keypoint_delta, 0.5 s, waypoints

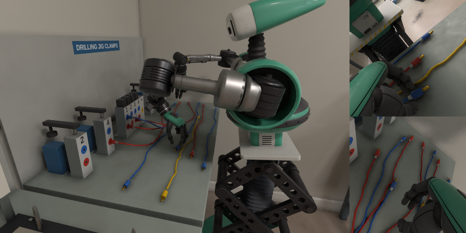R 16 304 1143, -12 96 -24, 26 26 93, 25, tips 15 27 124, 24 67 125, 6 66 125, -10 40 66, -22 39 60. L 4 428 817, 0 100 -10, -93 3 37, 24, tips 15 -27 124, 24 -67 125, 7 -67 125, -10 -41 66, -21 -39 60. Base. Camera 1310, 0 35 94, 100 0 0

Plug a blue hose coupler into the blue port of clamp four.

R500500500501501504499498496t500500500i500500500m500500500r500500500l500500500 L496509502496500501504499498t500500500i500500500m500500500r500500500l499500500
